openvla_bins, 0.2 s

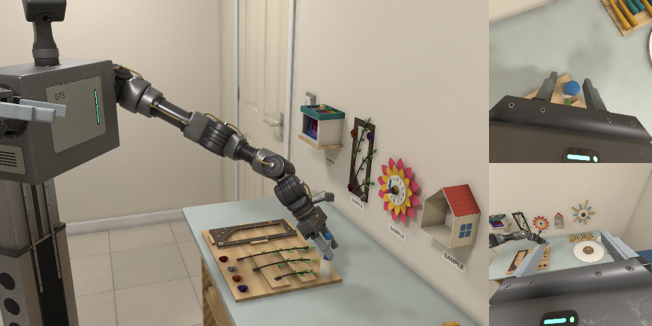R -310 -81 733, 96 11 26, 24 17 -96, 110. L 253 250 1315, 58 82 2, -39 30 -87, 50. Base. Camera 770, 0 -94 -33

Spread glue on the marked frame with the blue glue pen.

128 128 128 128 128 128 255 128 128 128 128 128 128 29 128 128 128
